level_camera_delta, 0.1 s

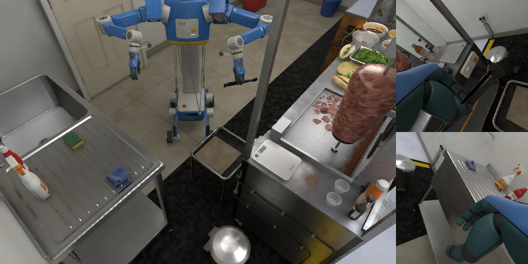R -380 1017 1303, 0 100 0, -17 0 -99, 42, tips 15 18 124, 21 75 125, 4 75 126. L 227 1020 1237, 1 100 0, -34 0 94, 7, tips 14 -37 123, 18 -58 124, 4 -59 123. Base. Camera 2026, -1 77 64, 100 1 0

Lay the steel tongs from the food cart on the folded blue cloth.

R502499500500500501501t500500500i500500500m500500500 L502500501500500500493t503471486i502522490m500506497 B497467474
